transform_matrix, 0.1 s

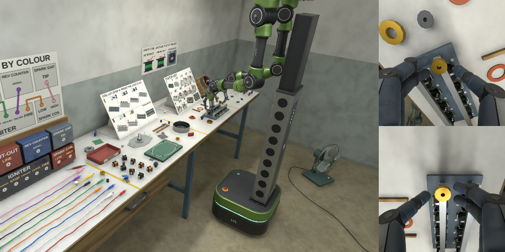R 431 -146 65, 0 0 -100, -99 -12 0, 36, tips 0 -27 146, 12 26 147, -12 26 146. L 425 79 65, 1 0 -100, 89 -45 1, 36, tips 0 27 146, 12 -26 146, -12 -26 147. Base. Camera -473 1907 914, 44 -78 -45, -84 -53 9
right matrix: 0.122 -0.992 -0.003 0.431 -0.992 -0.122 0.002 -0.146 -0.003 0.002 -1.000 0.065; gripper: 0.036; thumb: 0.000 -0.027 0.146; index: 0.012 0.026 0.147; middle: -0.012 0.026 0.146
left matrix: 0.450 0.893 0.007 0.425 0.893 -0.450 -0.004 0.079 0.000 0.008 -1.000 0.065; gripper: 0.036; thumb: 0.000 0.027 0.146; index: 0.012 -0.026 0.146; middle: -0.012 -0.026 0.147
base: 0.000 0.000 0.000

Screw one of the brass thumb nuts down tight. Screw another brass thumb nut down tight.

right matrix: 0.123 -0.992 -0.001 0.431 -0.992 -0.123 0.003 -0.147 -0.004 0.001 -1.000 0.064
left matrix: 0.446 0.895 0.006 0.425 0.895 -0.446 -0.001 0.078 0.001 0.006 -1.000 0.066; index: 0.012 -0.027 0.146; middle: -0.012 -0.025 0.147
